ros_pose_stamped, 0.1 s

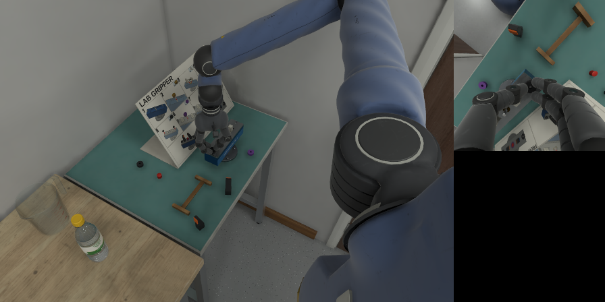R 319 -770 119, 0 0 -100, 100 9 0, 5, tips 0 -14 175, 15 14 177, -15 14 177. Base. Camera 313 60 1071, -4 -65 -76, -100 5 0
pose: {position: {x: 0.3186, y: -0.7703, z: 0.1195}, orientation: {x: -0.674, y: -0.739, z: -0.001, w: 0.002}}
gripper: {position: 0.0054}
thumb: {thumb_x: 0.0000, thumb_y: -0.0141, thumb_z: 0.1753}
index: {index_x: 0.0152, index_y: 0.0136, index_z: 0.1772}
middle: {middle_x: -0.0152, middle_y: 0.0139, middle_z: 0.1771}
base: {forward: 0.0000, left: 0.0000, turn_left: 0.000}

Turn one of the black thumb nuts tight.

pose: {position: {x: 0.3182, y: -0.7694, z: 0.1169}, orientation: {x: -0.813, y: -0.583, z: -0.001, w: 0.002}}
gripper: {position: 0.0000}
thumb: {thumb_x: 0.0000, thumb_y: -0.0102, thumb_z: 0.1741}
index: {index_x: 0.0152, index_y: 0.0105, index_z: 0.1761}
middle: {middle_x: -0.0152, middle_y: 0.0099, middle_z: 0.1760}
